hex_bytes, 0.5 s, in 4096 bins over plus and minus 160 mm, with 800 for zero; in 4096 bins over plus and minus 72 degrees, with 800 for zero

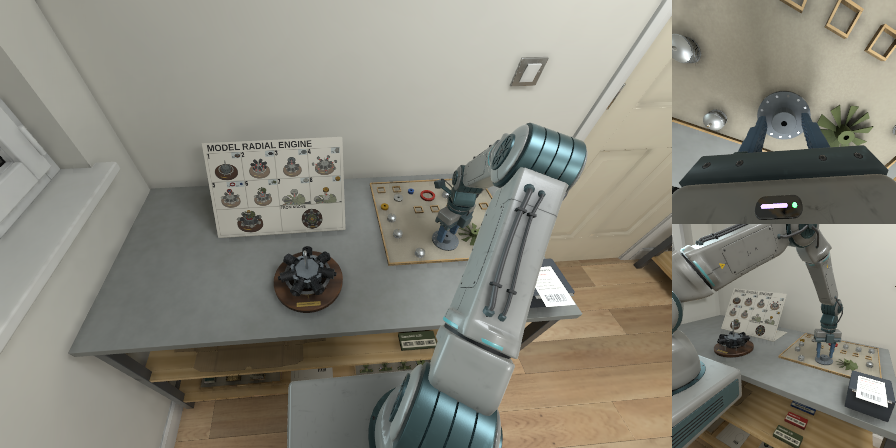R 353 730 616, 1 100 0, 83 -1 56, 49. Base. Head -5 48. Camera 767, 0 74 67, 100 0 0

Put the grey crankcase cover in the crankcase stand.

7F97FF868800800800BE0800800800800800
